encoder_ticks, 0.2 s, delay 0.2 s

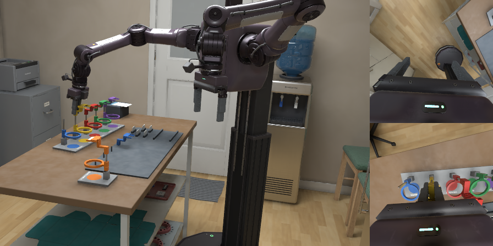R joints 92 56 -113 63 -66 1 -29, 563 -500 151, 11 -14 -98, -79 -62 0, 13. L joints -17 127 17 112 -72 31 128, 423 374 352, 0 0 -100, 0 -100 0, 110. Torso joints 819. Base. Camera 1132 1329 661, -53 -80 -28, -84 53 5
3093,2683,767,2765,1296,2062,1719,13,1858,3496,2236,3319,1233,2402,3503,110,819,0,0,2048

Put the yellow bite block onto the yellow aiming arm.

3065,2671,766,2741,1322,2067,1714,0,1858,3497,2237,3319,1234,2402,3504,110,819,0,0,2048
